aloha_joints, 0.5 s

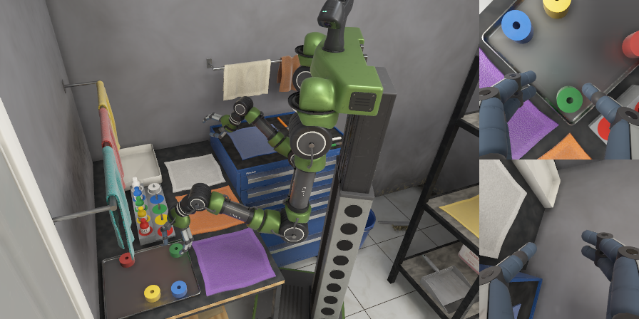R joints 16 -6 134 2 -100 -3, 538 -339 231, 91 -19 -37, 36 -8 93, 60, tips 0 -39 146, 12 38 147, -12 38 147. L joints 5 -4 118 1 -69 149, 516 301 94, 12 33 -94, 95 -32 1, 62, tips 0 40 145, 12 -38 146, -12 -39 147. Torso joints 713. Base. Camera 134 1126 1104, 14 -81 -58, -99 -17 0
[0.088, -0.065, 2.054, 0.021, -1.208, 2.596, 0.49, 0.000, 0.040, 0.145, 0.012, -0.038, 0.146, -0.012, -0.039, 0.147, 0.280, -0.104, 2.345, 0.037, -1.751, -0.051, 0.48, 0.000, -0.039, 0.146, 0.012, 0.038, 0.147, -0.012, 0.038, 0.147, 0.713, 0.000, 0.000, 0.000]

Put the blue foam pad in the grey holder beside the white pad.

[0.263, -0.072, 2.042, -0.126, -1.208, 2.795, 0.49, 0.000, 0.040, 0.146, 0.012, -0.038, 0.146, -0.012, -0.039, 0.147, 0.280, -0.104, 2.345, 0.037, -1.751, -0.050, 0.47, 0.000, -0.039, 0.146, 0.012, 0.038, 0.147, -0.012, 0.038, 0.147, 0.713, 0.000, 0.000, 0.000]
